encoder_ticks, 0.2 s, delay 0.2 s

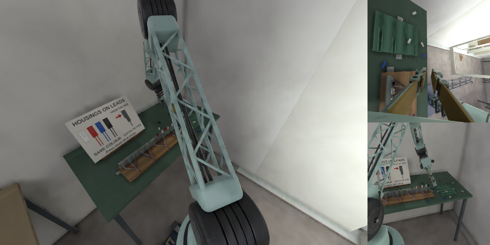R joints 29 52 93 -33 66 87, 568 -496 146, -59 -23 -77, -81 15 57, 19. Torso joints 181. Camera 35 145 820, 49 -58 -65, -76 -64 0
2383,2645,3104,1675,2797,3034,19,181

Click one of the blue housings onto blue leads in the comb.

2410,2682,3088,1620,2816,3348,19,181
